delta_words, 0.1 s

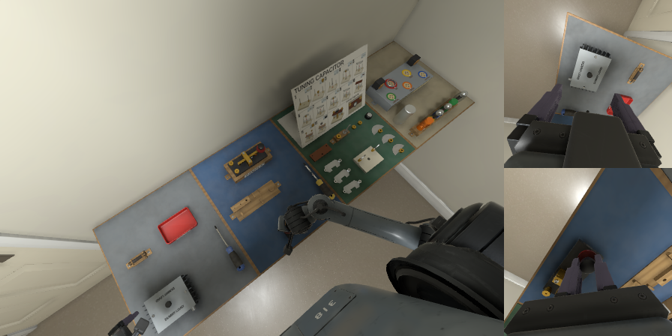R 141 893 98, 1 100 -1, -99 1 10, 26. L -298 737 -200, 0 99 14, -69 -10 71, 94. Base. Head -36 69. Camera 956, 0 93 36, 100 0 0

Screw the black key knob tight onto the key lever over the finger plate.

R near 1 tipaway 1 cw 27 close 11 L right 0 B500500500 E501500
